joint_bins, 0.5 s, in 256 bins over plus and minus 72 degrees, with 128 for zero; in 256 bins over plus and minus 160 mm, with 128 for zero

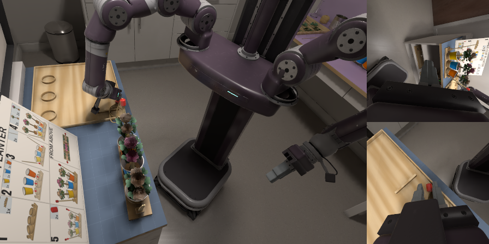R joints 20 64 24 80 140 -50 -11, 301 -391 63, -58 -31 -75, -47 88 0, 25. L joints 78 33 36 126 91 44 50, 246 327 180, 64 -31 -70, 45 -59 67, 0. Torso joints 766. Base. Camera 729 242 762, -58 -34 -75, -64 76 15

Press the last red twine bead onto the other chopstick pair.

131 135 129 123 124 130 130 67 128 128 128 128 128 128 128 0 128 128 128 128
